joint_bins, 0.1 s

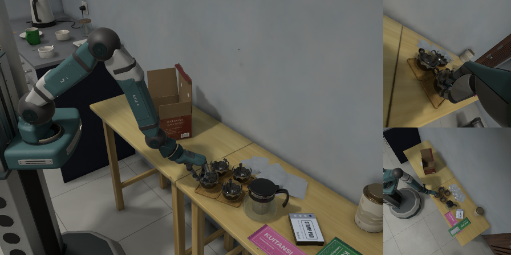R joints 6 43 121 -32 1, 605 -37 57, 20 -1 -98, 97 -11 19, 0, tips 16 38 124, 22 51 126, 4 54 125. Torso joints 612. Base. Camera 550 -1075 923, 2 85 -53, 100 -3 -1

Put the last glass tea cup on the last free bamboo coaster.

128 130 128 127 128 0 128 128 128 128 128 128 128 128 128 128 128 128 128
